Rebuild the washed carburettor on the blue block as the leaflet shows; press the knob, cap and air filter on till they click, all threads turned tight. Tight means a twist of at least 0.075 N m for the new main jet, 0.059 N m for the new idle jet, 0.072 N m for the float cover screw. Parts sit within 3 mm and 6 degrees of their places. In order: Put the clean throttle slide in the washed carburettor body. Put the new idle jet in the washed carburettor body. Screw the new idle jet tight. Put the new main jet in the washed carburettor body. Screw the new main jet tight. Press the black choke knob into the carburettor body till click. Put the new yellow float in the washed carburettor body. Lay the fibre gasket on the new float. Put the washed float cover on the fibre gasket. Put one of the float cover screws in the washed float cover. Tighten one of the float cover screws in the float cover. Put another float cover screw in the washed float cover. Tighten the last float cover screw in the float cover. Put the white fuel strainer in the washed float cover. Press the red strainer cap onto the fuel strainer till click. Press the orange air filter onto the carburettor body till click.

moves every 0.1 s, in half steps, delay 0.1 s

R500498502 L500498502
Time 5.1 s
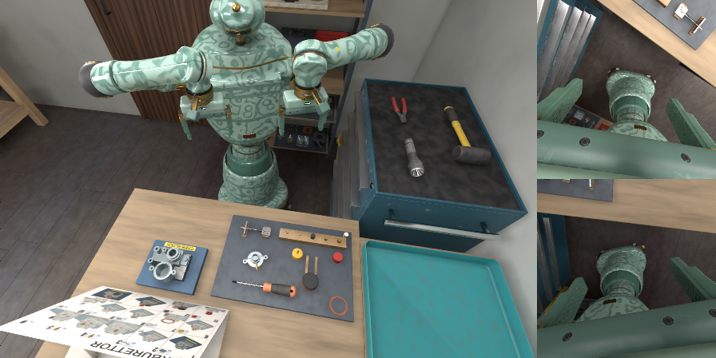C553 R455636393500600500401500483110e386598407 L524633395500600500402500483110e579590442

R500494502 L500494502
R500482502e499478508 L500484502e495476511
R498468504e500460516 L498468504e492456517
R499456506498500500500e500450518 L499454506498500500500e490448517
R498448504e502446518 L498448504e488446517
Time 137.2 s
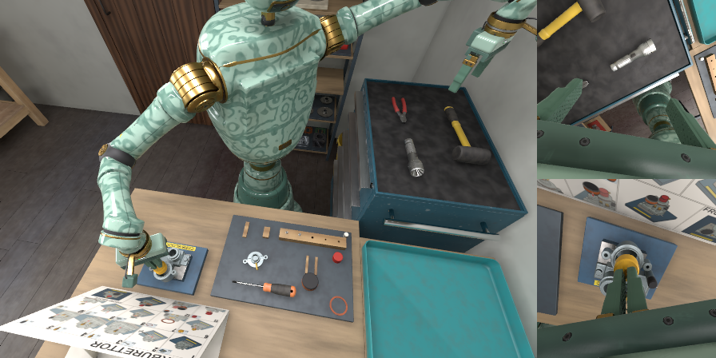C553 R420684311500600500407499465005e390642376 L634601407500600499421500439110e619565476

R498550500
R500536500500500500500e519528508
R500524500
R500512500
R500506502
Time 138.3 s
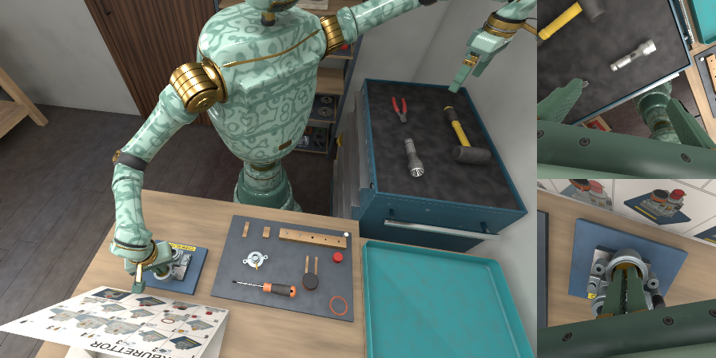C553 R420696311500600500406500465005e394648378 L634601407500600499421500439110e619565476

hold
R498500500
hold
hold
R500474500
R504448500500498500500
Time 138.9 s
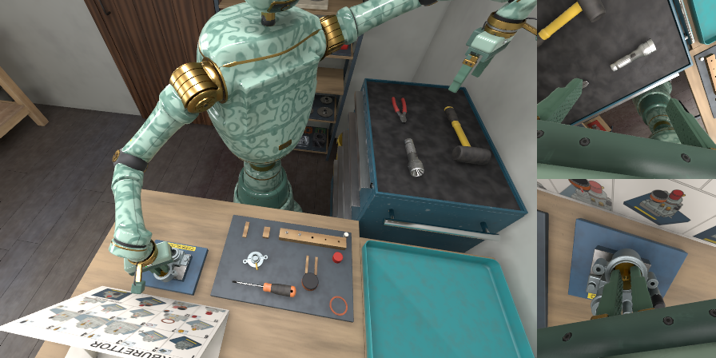C553 R420693311500600500406500465013e393647378 L634601407500600499421500439110e619565476

R526436496500486500500
R551440491500476500540
R577464487500470500540e505470443
R595490485500468500540e524486435
R603502484500468498515e536494432
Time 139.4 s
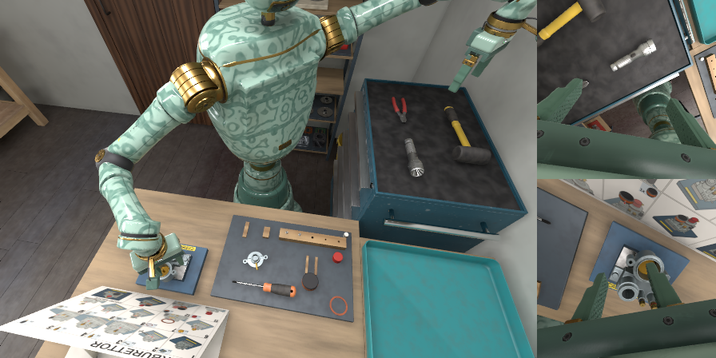C553 R436682308499600500416499445061e392637365 L634601407500600499421500439110e619565476

R603506482500470498500e544500434
R603506482500470498500e556512438
R603508484500468498500e569526447
R605510484500468498500e578536454
R605512482500468496500e587540462
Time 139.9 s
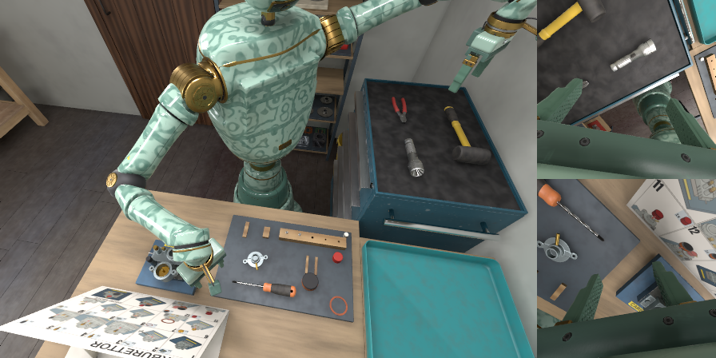C553 R463685303498600501436499423066e409641348 L634601407500600499421500439110e619565476

R605512482500468496500e591538469
R603512484498468498500e596534475
R603514486498468498500e601532480
R603518486498468498500
R603520484498468498500
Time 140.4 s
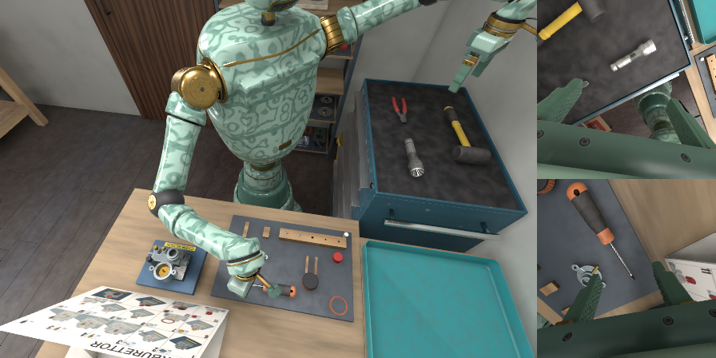C553 R491689298499600501461500408066e436650341 L634601407500600499421500439110e619565476

R603518484498468498500
R603518486498468498500
R603520486498468500500
R601524486498470500500
R593526487498470498500
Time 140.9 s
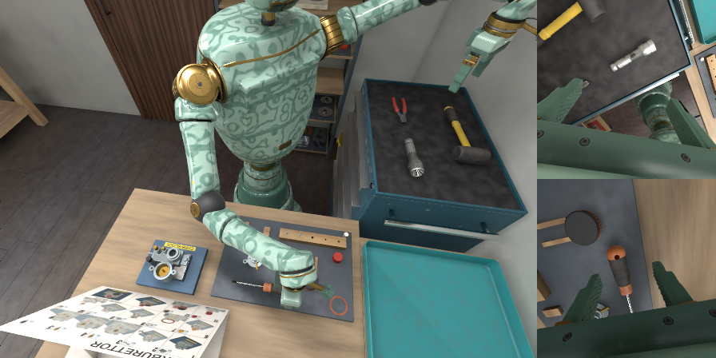C553 R519695294499600501490501401066e464648339 L634601407500600499421500439110e619565476

R565534490498476498500
R534538495498484498500
R514524499
R504508502498496498500
R500500502498498498500
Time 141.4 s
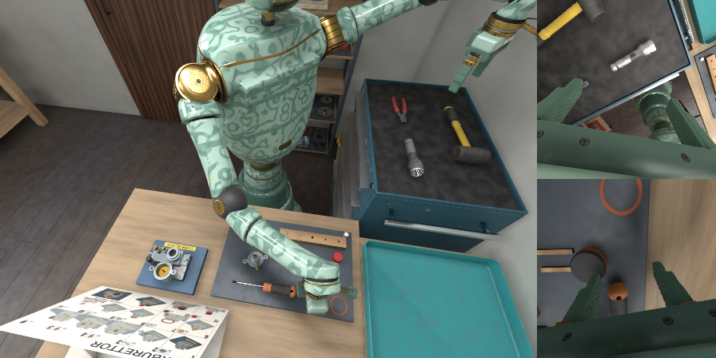C553 R528702292499600501503501400066e474646340 L634601407500600499421500439110e619565476

R500500500
hold
hold
B503502503
B509505507
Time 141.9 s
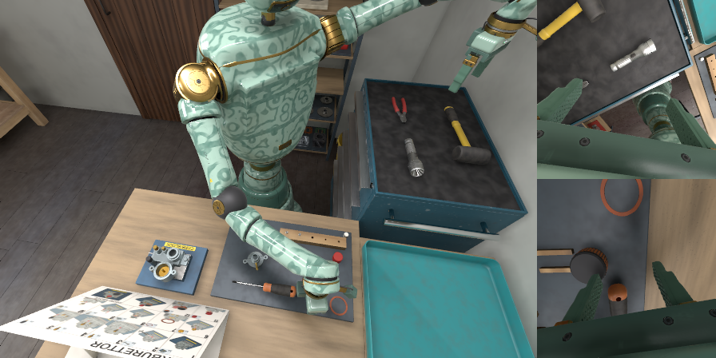C553 R530702292500600500504500400066e475646339 L635600408500600499421500439110e619565476

B514507511
B517509514
B519511515
B518510515
B515508512
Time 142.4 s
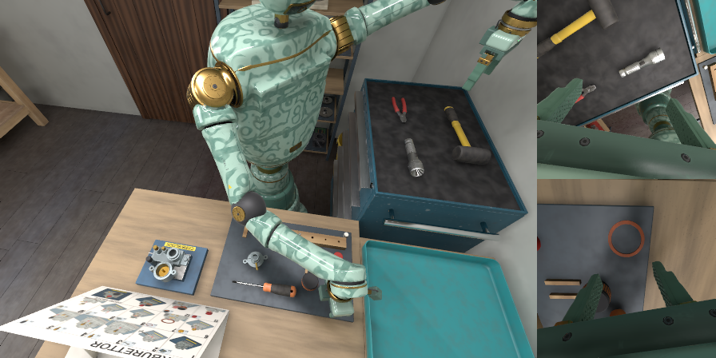C553 R547702290500600500509500400066e489646334 L646601411500600499424499435110e627565478

B511506508
hold
hold
hold
hold
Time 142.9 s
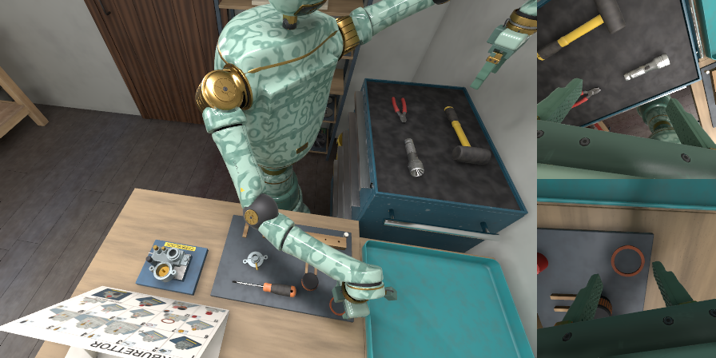C553 R551702290500600500511500401066e494646333 L649600412500600499425500434110e629565479

hold
R500530498
R498556496
R498550498
R500532500
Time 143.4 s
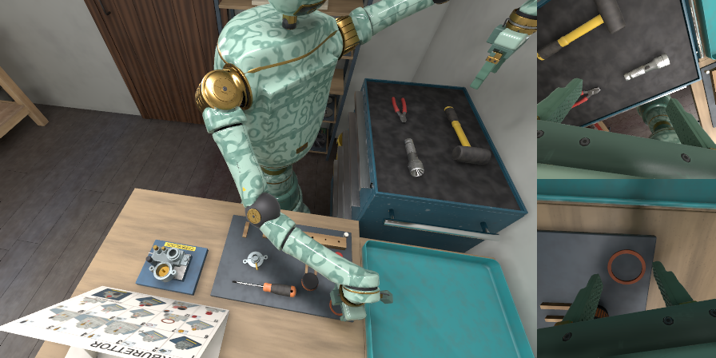C553 R551711289500600500510500401066e496646334 L649601412500600499425500434110e629565479

R500518500
R500510500
hold
R498502500
R498502500
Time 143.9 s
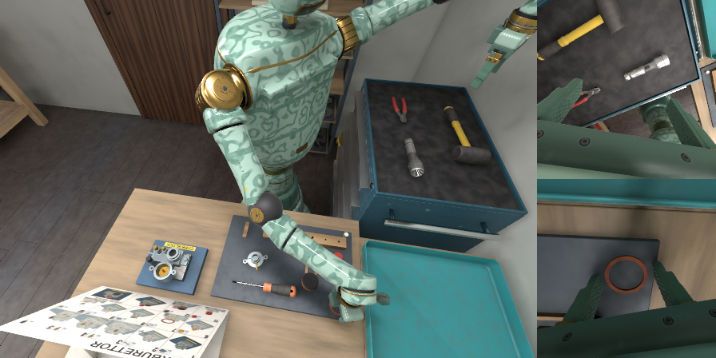C553 R551714289500600500511500401066e497646335 L649601412500600499425500434110e629565479

hold
R498500502500500500460
R498500502500500500460
R500500500500500500460
R500500500500500500490
R500500500500500500490
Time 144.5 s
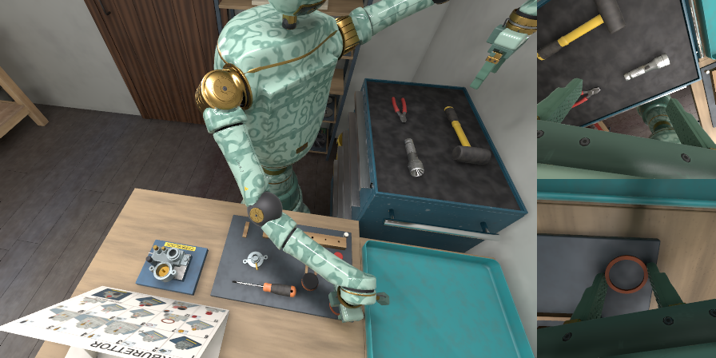C553 R551714289500600500510500401053e497646335 L649601412500600499425500434110e629565479

R500500500500500500490
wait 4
R498478500
R496452500
R486430501500498500500
R470418505502496500500
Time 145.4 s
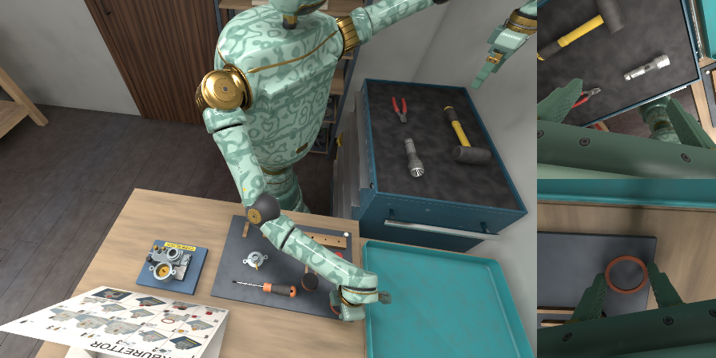C553 R551707289500600499511499401053e493647334 L649601412500600499425500434110e629565479

R441432510502496500500
R413456512502494500500
R397472516502494502500
R395480516502494502500
R395484516502494502500
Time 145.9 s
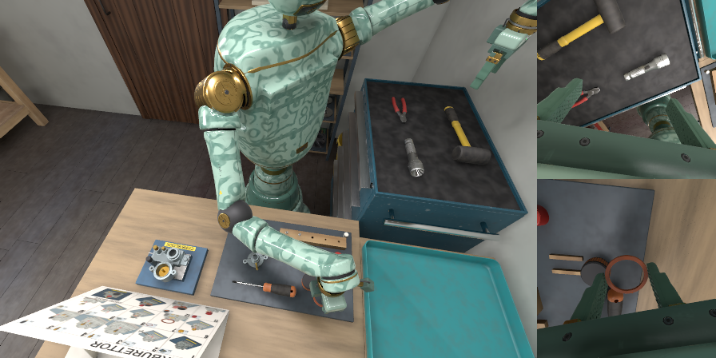C553 R530693292501600499516499401053e468652333 L649601412500600499425499434110e629565479

R395484516502494502500
R395484518502494502500
R395484518502494500500
R393486516502494500500
R393486516502494502500e402468525
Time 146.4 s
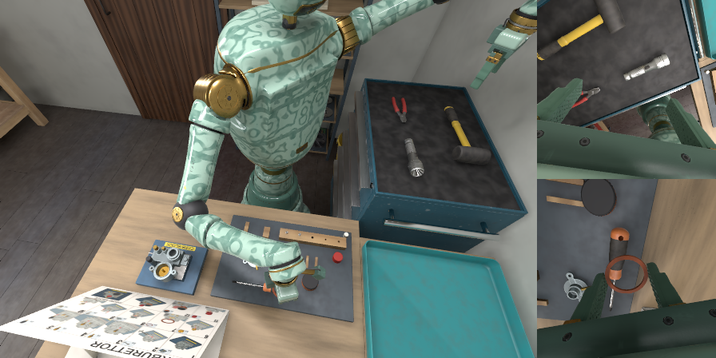C553 R502689297501600499522499402053e439647336 L649601412500600499425499434110e629565479

R393488516502494502500e407468535
R393490516500494502500e410466543
R393490516500494502500e416468550
R393490518502494502500e427478559
R393492518502494502500e442494568
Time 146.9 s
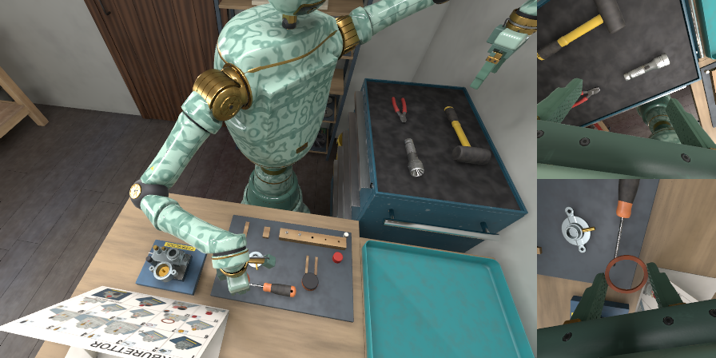C553 R473685302501600500528499404053e415640349 L649601412500600499425499434110e629565479

R391496516500494502500
R391496516500494502500
R391496518500494502500
R391496518500496502500e483514570
R391498518500496502500e490516563
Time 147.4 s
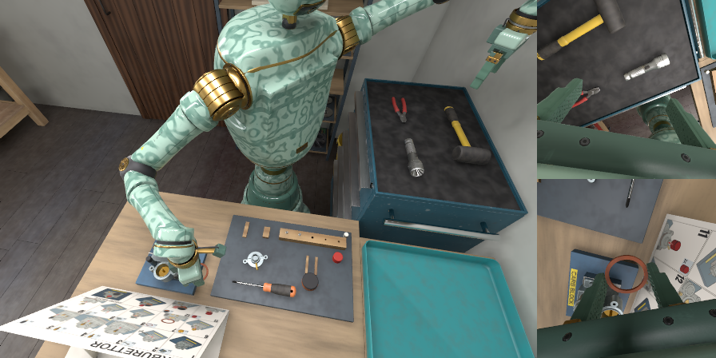C553 R444684307501600500534500406053e406642370 L649601412500600499425499434110e629565479

R393502518500494502500e493514557
R399508518500494504500e500516546
R429524513500496502500
R463538508500498502500
R486528503500498502500
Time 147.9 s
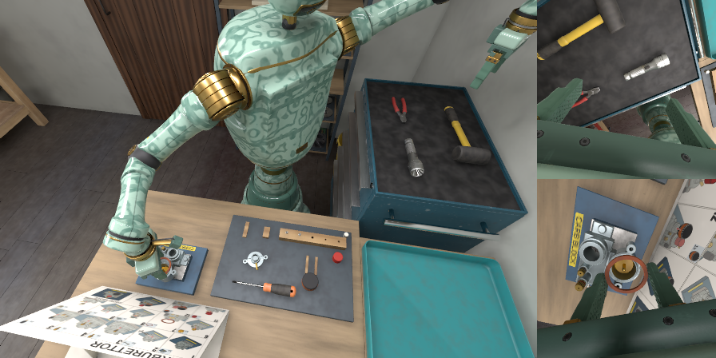C553 R421687310501600500538500408053e408648381 L649601412500600499425500434110e629565479

hold
hold
hold
hold
R498504500500500502500
R498516500
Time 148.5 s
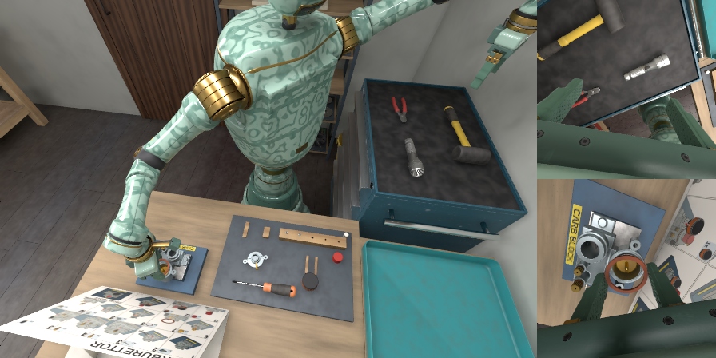C553 R420690311500600500539500408053e409649381 L649601412500600499425500434110e629565479

R500524500
R502520500
R500512500
R498508502
R500504502
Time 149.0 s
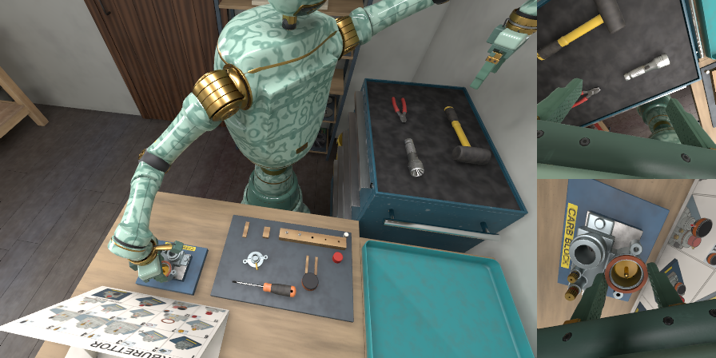C553 R420694311499600500539501408053e411652382 L649601412500600499425500434110e629565479

hold
R500500500
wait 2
R500500500500500500510
R500500500500500500507
hold
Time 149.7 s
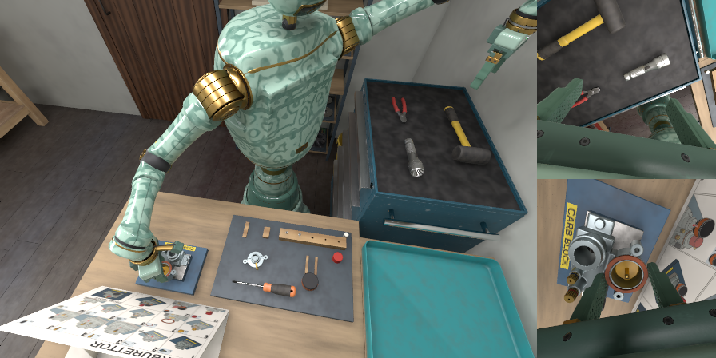C553 R420695311499600500539500408062e411652382 L649601412500600499425500434110e629565479

hold
hold
hold
R500472500e490488497
R504446502500500500478e475468492
R531440507500502500500e467456489
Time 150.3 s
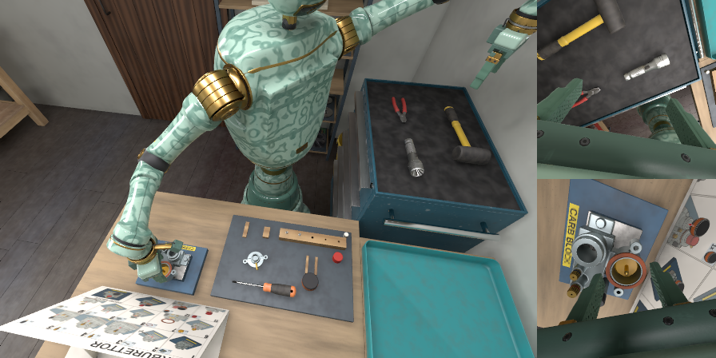C553 R420689311499600500539500408051e409649381 L649601412500600499425500434110e629565479

R561448512e468456483
R586472516e480472480
R600500517e496488474
R604512518502502498500e505496467
R604516520e511502463
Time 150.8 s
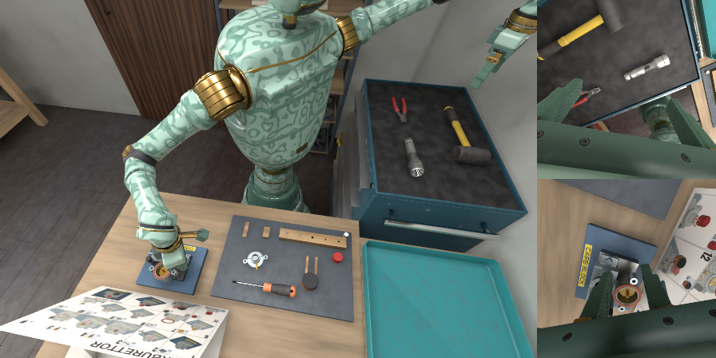C553 R444684315498600500538501407038e405642375 L649601412500600499425500434110e629565479

R604520520
R604522520500502498500
R604526520e531514447
R604528518e543524448
R602530518500502496500e554532453
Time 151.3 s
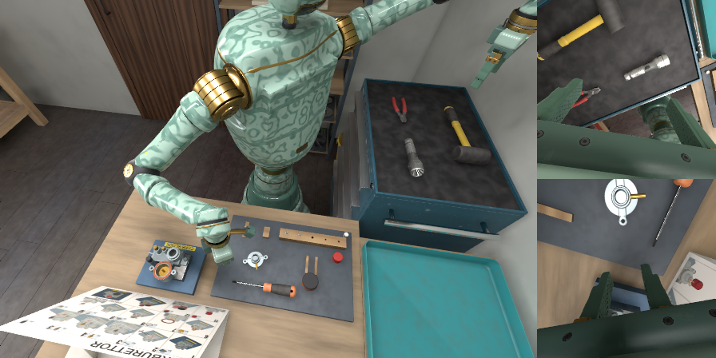C553 R472691321498600500537501407038e412645360 L649601412500600499425500434110e629565479

R596534519e559540464
R568542514e551544489
R537542507e535538513
R516528504
hold
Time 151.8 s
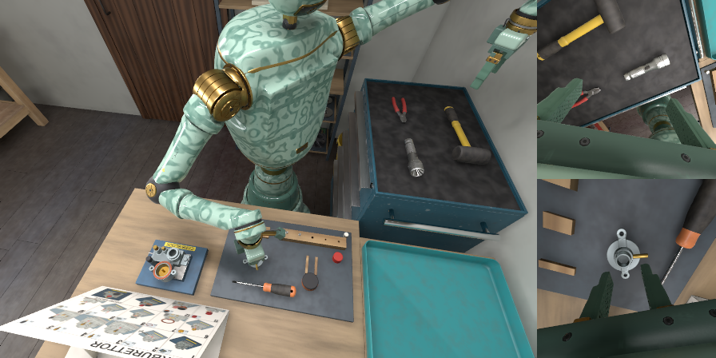C553 R487701324499600500536500407038e423654357 L649601412500600499425500434110e629565479

hold
hold
R502502502
R502506504
R503506506
R503508506
